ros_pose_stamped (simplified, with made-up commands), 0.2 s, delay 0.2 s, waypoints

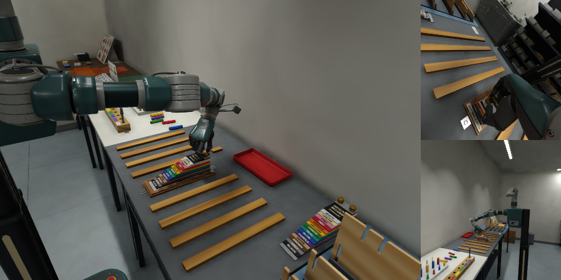R 544 -94 85, -1 -1 -100, -86 -52 1, 12, tips 17 28 107, 17 66 108, 6 44 74, -10 41 65, -21 39 60. Base. Camera 119 -808 598, 47 74 -47, 85 -53 0
pose: {position: {x: 0.5441, y: -0.0941, z: 0.0848}, orientation: {x: 0.871, y: -0.492, z: -0.001, w: 0.005}}
gripper: {position: 0.0120}
thumb: {thumb_x: 0.0171, thumb_y: 0.0277, thumb_z: 0.1068}
index: {index_x: 0.0173, index_y: 0.0658, index_z: 0.1081}
middle: {middle_x: 0.0058, middle_y: 0.0437, middle_z: 0.0740}
ring: {ring_x: -0.0100, ring_y: 0.0407, ring_z: 0.0653}
little: {little_x: -0.0214, little_y: 0.0389, little_z: 0.0595}
base: {forward: 0.0000, left: 0.0000, turn_left: 0.000}

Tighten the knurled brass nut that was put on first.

pose: {position: {x: 0.5433, y: -0.0959, z: 0.0850}, orientation: {x: 0.949, y: -0.314, z: -0.003, w: 0.005}}
gripper: {position: 0.0113}
thumb: {thumb_x: 0.0154, thumb_y: 0.0276, thumb_z: 0.1068}
index: {index_x: 0.0170, index_y: 0.0661, index_z: 0.1079}
middle: {middle_x: 0.0067, middle_y: 0.0432, middle_z: 0.0733}
ring: {ring_x: -0.0100, ring_y: 0.0407, ring_z: 0.0652}
little: {little_x: -0.0207, little_y: 0.0390, little_z: 0.0589}
base: {forward: -0.0001, left: 0.0006, turn_left: 0.000}
